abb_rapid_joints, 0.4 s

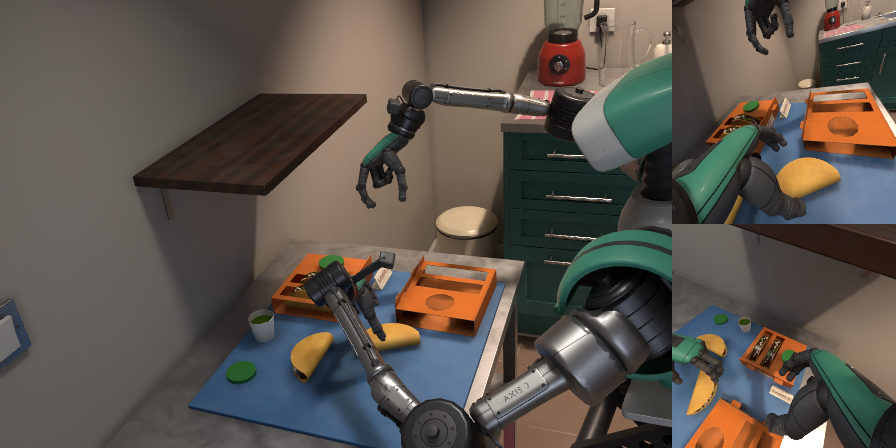R joints 109 37 -83 77 100 -74 37, 597 -88 225, -31 32 -90, 94 24 -24, 56, tips 15 12 124, 24 82 125, 6 82 126, -10 40 66, -21 39 60. L joints 59 46 -43 97 92 -70 -8, 522 113 77, -24 -29 -93, -66 75 -7, 80, tips 15 1 125, 24 -94 125, 6 -94 125, -10 -40 66, -21 -39 59. Torso joints 213. Base. Camera -59 988 827, 53 -72 -46, -83 -54 -12
T_ROB_R: MoveAbsJ [109.2,37.0,-83.0,76.8,100.4,-74.4,36.8], vmax, fine, tool0;
T_ROB_R: g_MoveTo 55.6;
T_ROB_R: Set_thumb [15.1,11.5,124.3];
T_ROB_R: Set_index [23.8,82.1,125.1];
T_ROB_R: Set_middle [6.0,82.1,125.6];
T_ROB_R: Set_ring [-10.0,40.2,66.3];
T_ROB_R: Set_little [-21.3,39.1,60.0];
T_ROB_L: MoveAbsJ [58.5,46.3,-42.7,96.6,92.1,-70.2,-8.2], vmax, fine, tool0;
T_ROB_L: g_MoveTo 79.8;
T_ROB_L: Set_thumb [14.8,0.7,124.7];
T_ROB_L: Set_index [23.7,-93.8,125.1];
T_ROB_L: Set_middle [6.2,-94.3,125.4];
T_ROB_L: Set_ring [-10.1,-40.0,66.1];
T_ROB_L: Set_little [-21.0,-38.6,59.4];
Set_torso [213.2];
Set_base [0.0,0.0,0.0];

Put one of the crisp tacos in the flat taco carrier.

T_ROB_R: MoveAbsJ [110.4,34.6,-84.6,76.1,100.8,-73.2,38.4], vmax, fine, tool0;
T_ROB_R: g_MoveTo 55.8;
T_ROB_R: Set_thumb [15.4,11.7,124.1];
T_ROB_R: Set_index [23.7,81.6,125.1];
T_ROB_R: Set_middle [6.0,82.3,125.6];
T_ROB_R: Set_little [-21.2,38.4,59.3];
T_ROB_L: MoveAbsJ [56.6,45.4,-43.4,94.8,91.7,-68.8,-11.3], vmax, fine, tool0;
T_ROB_L: g_MoveTo 69.4;
T_ROB_L: Set_thumb [14.8,-3.3,124.7];
T_ROB_L: Set_index [23.7,-86.2,125.1];
T_ROB_L: Set_middle [6.2,-88.2,125.4];
T_ROB_L: Set_ring [-10.2,-39.8,66.5];
T_ROB_L: Set_little [-20.7,-38.6,59.4];
Set_base [0.0,0.1,0.0];
